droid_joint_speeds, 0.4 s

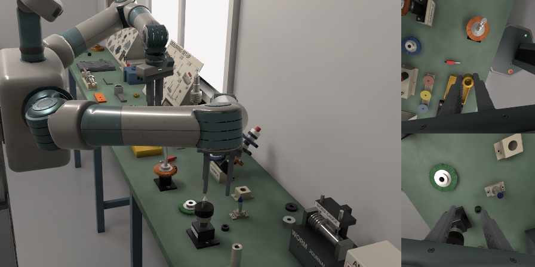R joints 105 44 -111 115 97 -85 8, 524 -260 959, -8 -15 -98, 87 -49 0, 56. L joints 110 34 -92 127 -72 87 28, 442 113 1078, 0 1 -100, -91 -42 0, 22. Torso joints 707. Base. Camera -14 -1385 1730, 35 83 -43, 93 -37 5

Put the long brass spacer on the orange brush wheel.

[0.00, 0.00, 0.00, 0.00, 0.00, 0.00, 0.00, 0.57, 0.01, -0.54, -0.03, -0.30, 0.00, -0.11, 0.37, 0.90, -0.002, 0.000, 0.000, 0.000]
